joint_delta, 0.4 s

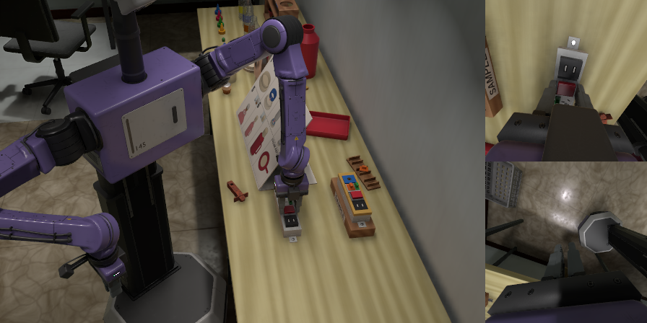R joints 107 89 65 134 53 102 104, 359 -320 142, 0 -1 -100, -100 0 0, 13. L joints 136 14 5 120 -36 -25 4, 416 253 60, 0 0 -100, -58 -81 0, 39. Torso joints 825. Base. Camera 1088 -559 1185, -55 50 -67, 68 74 0

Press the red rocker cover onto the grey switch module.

L526509503509512476498500 B500500500
